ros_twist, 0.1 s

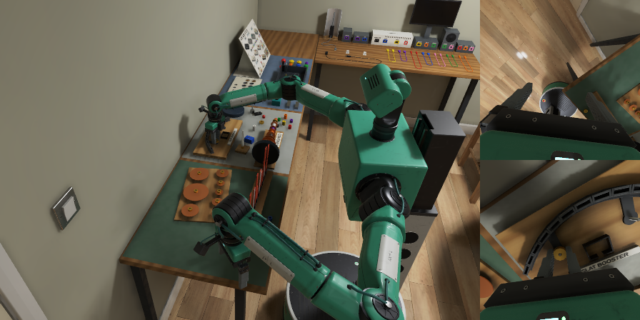R 694 -459 43, 0 0 -100, -42 -91 0, 24. L 499 455 285, 0 0 -100, 55 -84 0, 110. Base. Camera 424 1045 1116, 8 -78 -62, -99 -10 1

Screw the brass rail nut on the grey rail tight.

right_twist: {linear: {x: 0.000, y: -0.004, z: -0.001}, angular: {x: -0.01, y: 0.00, z: -2.16}}
right_gripper: {position: 0.000}
left_twist: {linear: {x: 0.000, y: 0.000, z: 0.000}, angular: {x: 0.00, y: 0.00, z: 0.00}}
left_gripper: {position: 0.110}
cmd_vel: {linear: {x: 0.000, y: 0.000}, angular: {z: 0.00}}
